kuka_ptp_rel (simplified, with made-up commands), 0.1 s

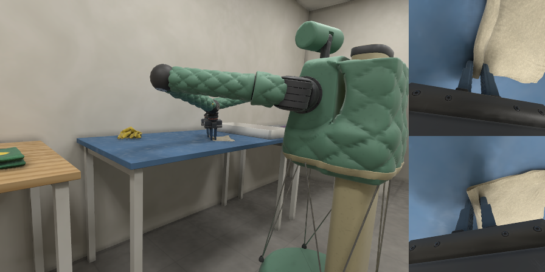R joints 98 25 -108 93 104 -78 -81, 779 -8 816, -15 0 -99, -56 -82 8, 15. L joints 99 39 -108 116 -91 68 -137, 681 60 816, 5 -14 -99, -57 -82 9, 15. Torso joints 544. Base. Camera -354 1129 1040, 72 -68 -14, -69 -73 4

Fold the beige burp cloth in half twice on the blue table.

R: PTP_REL {A1 -0.02, A2 -0.07, A3 0.03, A4 -0.16, A5 0.30, A6 -0.37, A7 -0.11}
R: GRIP(10.7)
L: PTP_REL {A1 0.04, A2 -0.15, A3 0.00, A4 -0.01, A5 0.14, A6 0.17, A7 0.09}
L: GRIP(10.3)
